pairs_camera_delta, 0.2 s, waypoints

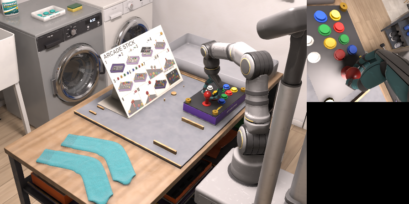R 238 -36 1696, -44 66 61, 84 54 3, 28, tips 15 19 105, 18 60 105, 4 59 105. Base. Camera 1023, 1 -83 -55

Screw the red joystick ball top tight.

position x=+0 y=+1 z=-1 rotation rx=-0.2 ry=+22.4 rz=+14.6 grip=-15 thumb thumb_x=-1 thumb_y=+6 thumb_z=-1 index index_x=-1 index_y=-4 index_z=-1 middle middle_x=+0 middle_y=-1 middle_z=-1
